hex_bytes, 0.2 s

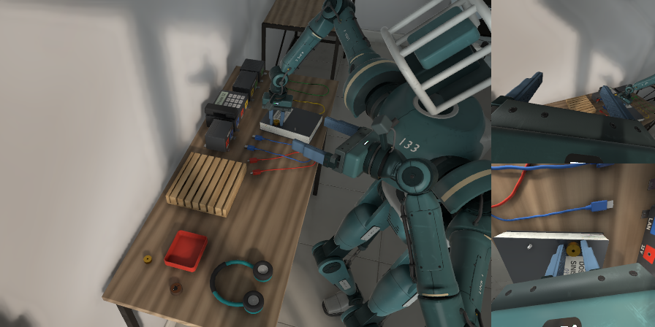R 101 1057 1277, 0 100 -1, -98 0 21, 30. L 127 555 630, -77 7 63, 63 17 76, 110. Base. Camera 1112, -1 71 70, 100 2 0

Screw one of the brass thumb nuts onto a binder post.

800801800816805276BB2800800800800800800000800800800
